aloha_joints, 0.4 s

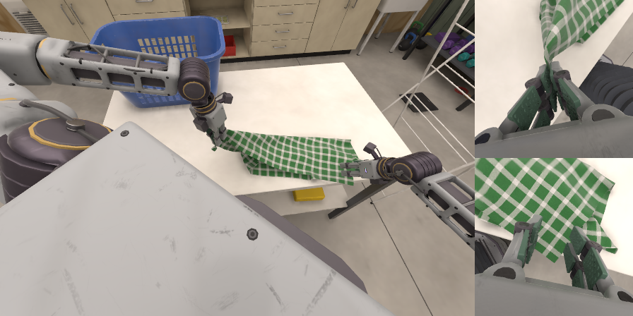R joints 57 42 -79 96 -119 52 7, 616 -88 71, 33 36 -87, 74 -67 0, 46. L joints 53 99 -68 143 79 -67 49, 356 335 193, 14 -9 -99, 5 -99 10, 3. Torso joints 441. Camera 80 44 693, 42 33 -85, 61 -79 0
[0.921, 1.736, -1.194, 2.490, 1.377, -1.162, 0.859, 0.03, 0.998, 0.742, -1.379, 1.682, -2.070, 0.905, 0.128, 0.41, 0.441]

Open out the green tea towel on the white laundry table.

[0.921, 1.736, -1.194, 2.490, 1.377, -1.162, 0.859, 0.05, 0.968, 0.716, -1.391, 1.633, -2.092, 0.865, 0.116, 0.41, 0.441]
